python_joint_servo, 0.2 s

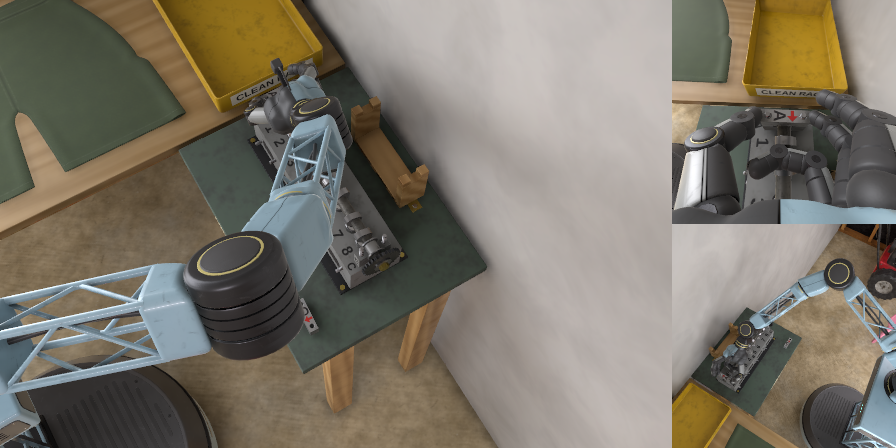R joints 29 74 53 93 -5 26 -1, 782 270 970, 6 74 -67, 100 -6 2, 60, tips 0 -40 176, 30 50 178, 0 43 178, -30 -26 119. Torso joints 670. Base. Camera 457 -496 2252, 20 34 -92, 85 -53 -1
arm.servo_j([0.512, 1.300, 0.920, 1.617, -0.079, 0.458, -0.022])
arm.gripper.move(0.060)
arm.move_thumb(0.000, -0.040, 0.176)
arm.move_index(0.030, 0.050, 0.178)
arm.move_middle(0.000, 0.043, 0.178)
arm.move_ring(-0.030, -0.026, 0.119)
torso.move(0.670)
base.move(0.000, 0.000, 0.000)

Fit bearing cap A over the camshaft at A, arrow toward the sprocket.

arm.servo_j([0.510, 1.307, 0.917, 1.612, -0.081, 0.456, -0.026])
arm.gripper.move(0.045)
arm.move_thumb(0.000, -0.028, 0.173)
arm.move_index(0.030, 0.051, 0.178)
arm.move_middle(0.000, 0.026, 0.175)
